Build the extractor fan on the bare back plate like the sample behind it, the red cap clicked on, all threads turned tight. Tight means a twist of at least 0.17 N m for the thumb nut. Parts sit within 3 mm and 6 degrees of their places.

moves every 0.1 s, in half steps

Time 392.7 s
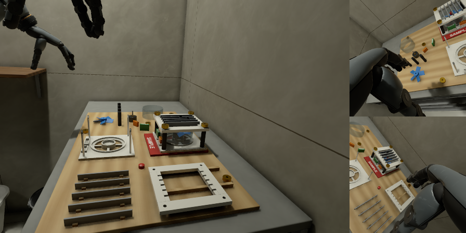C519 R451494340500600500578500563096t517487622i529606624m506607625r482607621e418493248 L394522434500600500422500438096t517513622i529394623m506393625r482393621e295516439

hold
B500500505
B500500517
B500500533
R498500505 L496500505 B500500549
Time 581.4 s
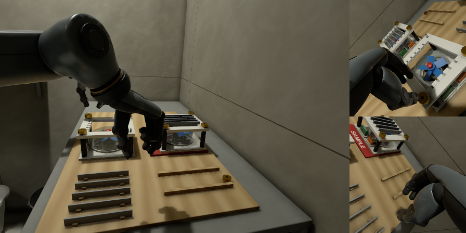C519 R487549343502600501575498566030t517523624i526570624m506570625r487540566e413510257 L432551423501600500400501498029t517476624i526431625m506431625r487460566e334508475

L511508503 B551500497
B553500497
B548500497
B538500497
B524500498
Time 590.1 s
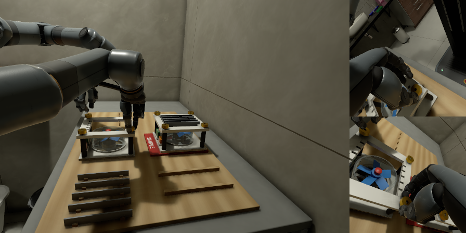C519 R470559398500600501499499600015t517531623i525563624m506563624r486543556e448519288 L427554422500600500517500599030t517476624i526430625m506430625r487460566e356494484

hold
L500512500i500501500m500501500
L500524500
L498528501
L498526501t500497500i500504500m500503500
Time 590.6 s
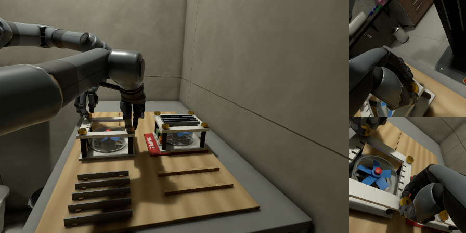C519 R470559398500600501498499600015t517531623i525563624m506563624r486543556e448519288 L427559422500600500517500599029t517476624i526431625m506431625r487460566e357496484

L500518500t500495500i499507500m500505500
Lt500495500m500505500
Lt500495500i499507500m500506500
L500500500t500495500i500502500m500506500
L500500500t500497499i500504499m500502499
Lt501491497i499507497m500504497r500500498
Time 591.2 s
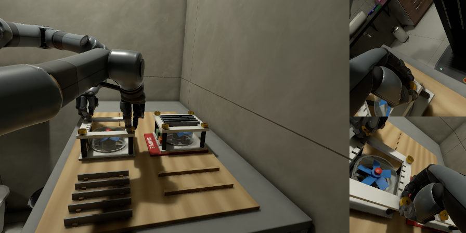C519 R470559398500600501498499600015t517531623i525563624m506564624r486543556e448519288 L427560422500600500517500599018t517471624i525437626m506437626r487460566e357497484

Lt501484494i499510496m500507496r500500497
Lt501485495
R498500501500506500500 L500498500500508500500t501485496r500500497
R498500501499536498500 L500498500500542500500t501486496r500500497
R498500501499568498500t504517495m500491497 L500500500500580500500
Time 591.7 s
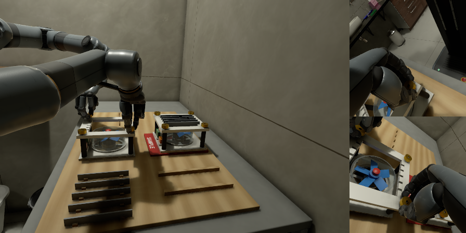C519 R470559398501600500510500599015t517531623i525563624m506563624r486543556e448520287 L427560422500600500530500595016t517470623i525438625m506437624r487460562e360500484

R498500501500582500500 L503500501501596502500i499509498r500500497
R498500501500586500500t503513497i500494499m500494498 L502498499503600501500t501489497i499507498m500505498e586534474
R498500501501584497500t500504499i500498499m500498499 L502498499502598499500t500496499i500502499m500502499r500500501e578516472
R498500501501580497500t499500500i500501500m500501500 L502500499500594500500t500501500i500500499m500499500e569486476
R498500501499554498500t499499500m500501500 L500498500500560500500t500501500i500499500m500499500e543468487
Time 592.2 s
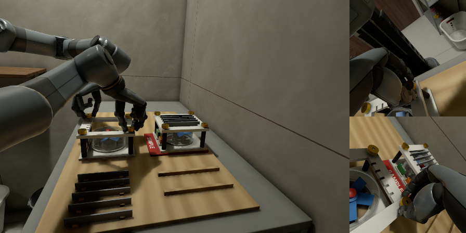C519 R470559398500600500577500564017t517530624i525564624m506565625r486543556e446527292 L427561423500600500594501534018t517471623i525437625m506436624r487460561e381506478

R500500500499516498500t500498500i500502500m500501500 L500498500502516499500t500502500i500499500m500498500
R499500498500460500500t500498500i500502500m500502500 L500498500502460499500t499502500i500498500m500498500
R499498498499414503500t500497500i500503500m500503500 L498496501500414500500t499503500i500498500m500497500e445476524
R501496497501396502500i500502500 L498498501500396500500t500501500m500498500
R501496497503396501500t500504500i500498500m500497500r500497510 L497500499500396500500t500498500i500503500m500502500r500500505
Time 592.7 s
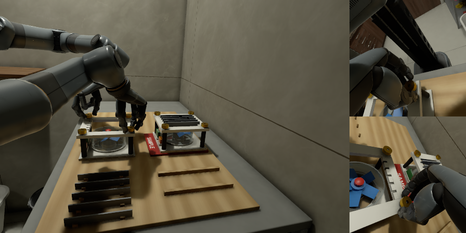C519 R470559398500600499542500591024t516527624i525567625m506568625r486543556e447522287 L427560423500600501571500570024t517474623i525434625m506433624r487460562e373499481

R502500499501398502500t500507500i500495500m500495500 L497502499498398501500t500495500i500501500m500505500
R504500500500402500500m500495500r500498509 L498502501497400499500
R501498502503430501500i500501500m500500499 L500502500499430498500t500501500m500505500
R498498501503470501500t500506498i500498499m500498499 L499500498499472498500t500498499i500504499m500501499
Rt501513496i500495499m500495498r500500497 L500500500t501492498i499507499m500504498r500499498
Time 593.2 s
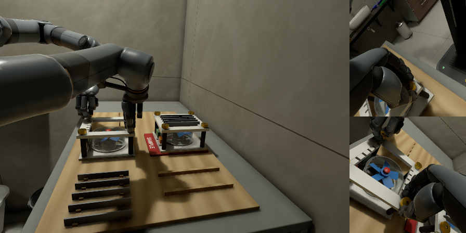C519 R470559398501600501474499597018t517530625i525565625m506565624r487540567e450516291 L427560422499600500509500600020t517472623i525435625m506437625r487460566e356491484

Rt502518494i499492498m500492497 Lt501489497i499506498r500500497
Lt501490498i500505499
Rm500492497r500500497 Lt501490498m500503499r500500497
R501498502500514500500r500500497 L500500500500512500500r500500497
R501500502500552500500e491514478 L500500500500550500500i500506498
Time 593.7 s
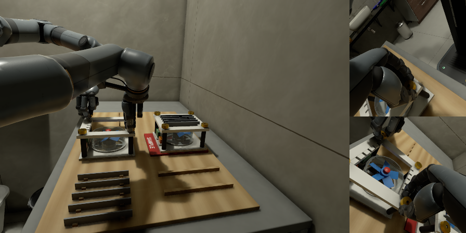C519 R470559398500600501477499597015t517532624i525563624m506564624r487540562e450516290 L427560422500600500512500599017t517470623i525436625m506437624r487460562e357492484

R500500500499586498500t501516495r500500497e480540474 L500500500500586500500r500500497
R498500501499598498500 L502500499501600502500
R500500500500602500500t501512497i500495499m500493498 L502500499503602501500t501493498i500504499
R500500500502606499500t501504499i500498499m500498499r500500501 L500500500503604501500t500498500i500502500m500501500r500500501
R500498500501600497500t500499500i500501500m500500499r500500502 L500498500503598501500t500501500i500499500m500499500e568510474
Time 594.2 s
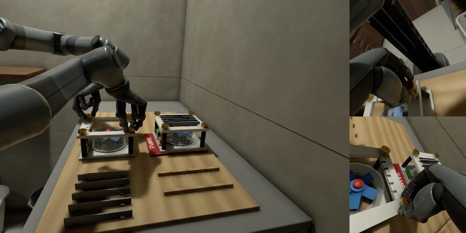C519 R470559398500600500563500578016t517532624i525564625m506565625r487540559e446527290 L427560423500600500586500551017t517470623i525436625m506437624r487460559e378503479

R500500500499564498500t500499500i500501500m500501500 L500498500501562502500t500501500i500499500m500498500e546490481
R500498500499518498500t500498500i500501500m500501500 L500500500500516500500t500502500i500498500m500498500r500500501
R499498498500460500500t500498500i500502500m500502500 L497498499500460500500t500502500i500498500m500497500e477480512
R501498497498414501500t500496500i500503500m500503500 L497496499500414500500t500503500i500497500
R501496497501396502500i500503500 L500498500500396500500i500498500
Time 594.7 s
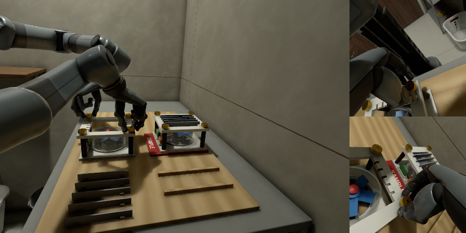C519 R470559398501600499560500580023t517529624i525567625m506568625r487540561e446526289 L427560422499600500584500555023t517473624i525433625m506433624r487460561e378499480

R500496500501396502500t500504500i500500499m500498500r500500506 L498500501500396500500t500497500i500503500m500502500r500500506
R502498499501396502500t500507500i500499500m500495500 L498500501499394498500t500494500i499506500m500505500
R502500499504398503500i500501500m500495500 L498502501499398498500
R499496503504430503500t500506500m500500499 L497502499497432499500t500498500i500501500m500505500
Rt500505498i500498500m500498499 L500500500497472499500t501496499i500503499m500502499
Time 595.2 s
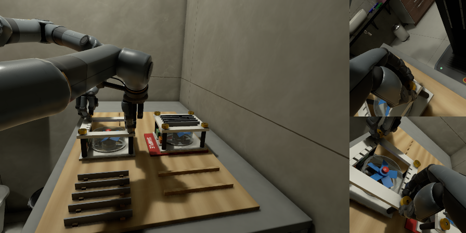C519 R470559398501600500476500597020t517531625i525569625m506566625r487540567e450518291 L427560422499600500511500599019t516471624i525436625m506436625r487460567e357490484

Rt501512496i500495499m500495498r500500497 Lt502489497i500506498m500504498r500500497
R499498503503500501500t501517493i499492498m500492497 Lt502487496i499507498
R499498503 L500500500m500505498
R499498503500500500500t501517495m500492498r500500497 Lt502488497r500500497
Rt502516495m500492498r500500497 Lr500500497
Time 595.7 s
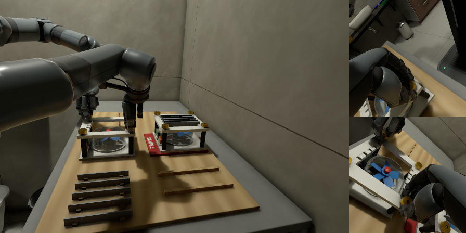C519 R470559398500600501473499596016t517533623i525565624m506566624r487540563e450518291 L427560422499600499508501600017t516470623i525436625m506437624r487460564e356490484

R499496503500504500500 L500500500500502500500
R498498501500536500500r500500497 L500500500500534500500r500500497
R495498503499576498500e482536473 L500500500502576499500
R495496503499598498500 L500500500503598501500
R496496502502606499500t502515495i500496499m500493497r500501498e480546501 L500500500501604502500t501489497r500500498
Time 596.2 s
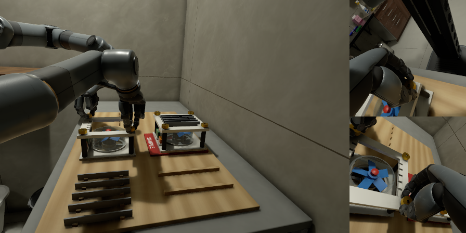C519 R470559398500600499521500598016t517533623i525565624m506566625r487540559e447523287 L427560423500600500553500585016t517470624i525436625m506437624r487459560e368497483

R497498504501608497500t501506499i500498500m500497499r500500499 L500500500500606500500t500495499i500503499m500502499r500500499
R499496503501606497500t500499500i500499500m500499500r500500501 L500500500502606499500t499500500i500499500m500499500r500500501e578522469
R498496501501578497500t500498500i500501500m500501500 L500500500503576501500t500501500
R500496500501538497500t500498500i500502500m500501500 L500500500503534501500t500502500i500498500m500498500
R499498498500478500500t500498500i500502500m500502500 L497498499500476500500t500502500i500498500m500498500
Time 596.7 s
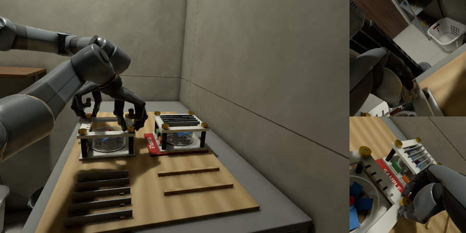C519 R470559398501600500582499557020t517530624i525567624m506568625r487541560e445531295 L427560423500600500597500525020t517471624i525434625m506436624r487459560e383503477

R499498498498424501500t500498500i500502500m500502500 L497496499500424500500t500503500i500497500m500496500
R499498498498398501500 L498498501500398500500m500497500
R502496499501392502500t500502500i500500501m500499499r500500505e506476477 L498500501500392500500t500498500i500503500m500501500r500500505e417464527
R502498499501392502500t500506500i500496501r500500507e518456495 L498500501499390498500t500494500i499507500m500505500r500500507
R502500499501396502500i500496500 L499500498497394499500
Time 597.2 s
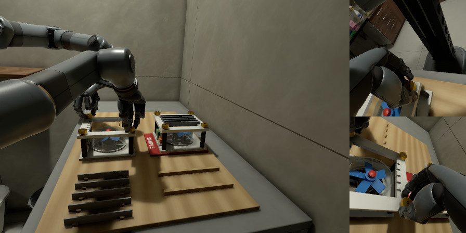C519 R470559398501600499508501600021t517530624i525568625m506569624r487540564e447523288 L427560423499600501543499590021t517472624i525435625m506435624r487460564e365495483

R502496499504424503500t500500499i499493499r500500503 L499500498497422499500t500494500i500502500m500505500
R499496503504464503500t500499499i499493499 L500500500497464499500t501497499i500503499m500501500
Lt502490497i500506498m500503498r500500499
Ri500496500 Lt503485495i499509497m500506497r500500497
R500500500t500505499i500500499m500498500 Lt503482494i499510497m500507497
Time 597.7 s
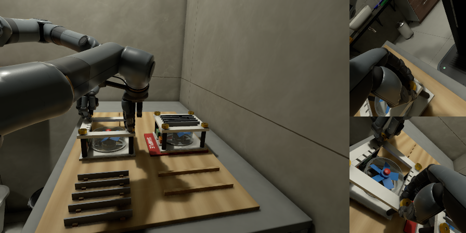C519 R470558398500600501474499596019t517529624i525561625m506568624r487540567e449520292 L427560422499600499509501600017t516470624i525437625m506437624r487459566e356491484

R502502499500528500500t501511497i500497499m500496499r500500497 L500500500500526500500r500500497
R503504496499570498500t501517495i500494498m500493498 L500500500502568499500r500500497
R501504497499594498500r500500497 L502500499503594501500r500500497e583542491
R502502499500600500500i499492497m500494498r500500497 L502500499501602502500t502484495r500500497
R502504499499602498500t501507499i500495499m500496499r500500499 L500500500501602502500t501491498i500506499m500503499r500500499
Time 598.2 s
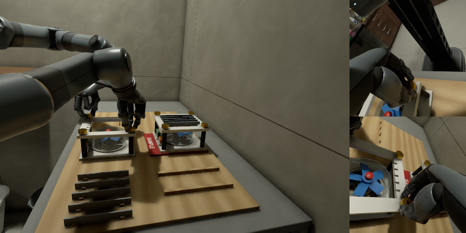C519 R470559398500600500526500596015t517533623i525562625m506567624r487540564e447523287 L427560422500600500558500581016t517470623i525436625m506438624r487459562e372499482

R502504499499606498500t501500500i500499500m500499500r500500501 L500500500503604501500t500499500i500501500m500501500r500500502
R503502496501588497500t500499500i500501500m500501500 L500500500502586499500t500501500i500499500m500499500e559512474
R503502496499548498500t500498500i500501500m500502500 L500500500500546500500t500501500i500498500m500498500
R502502495497496499500t500498500i500501500 L500500500503494501500t500502500i500498500m500497500e503478501
R500502496498440501500t500498500i500501500m500502500 L499498498502438499500t500502500i500497500m500497500e466464517
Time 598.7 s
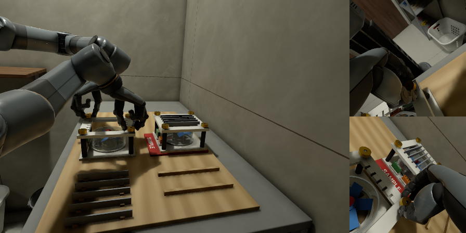C519 R470559398501600500579499561020t517531623i525565625m506569624r487540564e446529293 L427561423499600500596500530021t516472624i525434625m506436624r487459563e383501477

R500500496498404501500m500501500 L497496499500402500500t500503500m500497500
R501498497500394500500i500500499m500499500 L496496500498394501500t500502500i500497500
R501500497501394502500t500503500i500497499m500495500r500500503e511466490 L496500502497396499500t500494500i499508499m500505500r500500504
R503502496501396502500 L498502501499396498500m500505500
R502500499501408502500i500499500m500500501r500500502 L499502498499406498500
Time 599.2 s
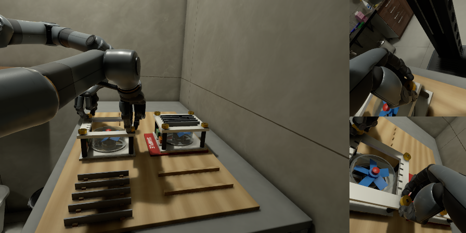C519 R471559397501600500497500600019t517531623i525567625m506567625r487540566e448519288 L427560423499600501532500595019t516471624i525436625m506436625r487460566e362492483

R498500501501446502500t500503501m500501500 L499500498497446499500t501497499i500502499m500501499
Rt500503499i500497499m500497499 Lt502491497i500503498m500504498r500500498
Rt501509497i500494498m500494497r500500497 Lt502487496i500505498m500506497r500500497
R502500499501500502500m500494498 L503500501500500500500t502488497
Rr500500497 Lt501488497m500506498r500500497
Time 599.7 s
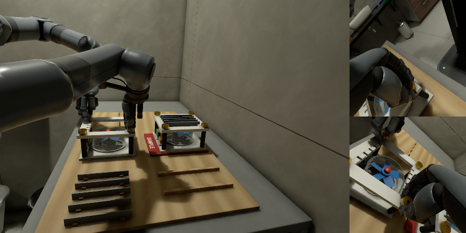C519 R470560397500600500474500597017t517532623i525565624m506566624r487540565e449518291 L427561422499600499508501600016t517469623i525438624m506436624r487459564e356489484

Rt500509497r500500497 Lt501487496i500506498m500507497r500500497
Rr500500497 Lt501486495i499507498m500508497
Rt500508498r500500497 Lr500500497
Rr500500497
R502498499 Lt501486496r500500497
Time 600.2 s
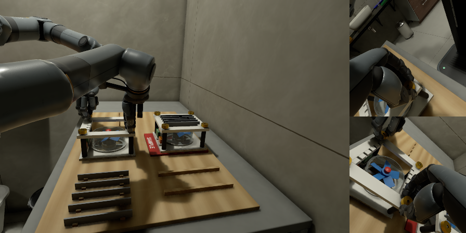C519 R470559397500600501474499597017t517532623i525565624m506566624r487540560e449518291 L427561423499600499508501600016t517469623i525438624m506436624r487459560e356489484

Rr500501497
hold
Lr500499498
Rm500495498r500501499
R502498499500530500500 L500498500500530500500
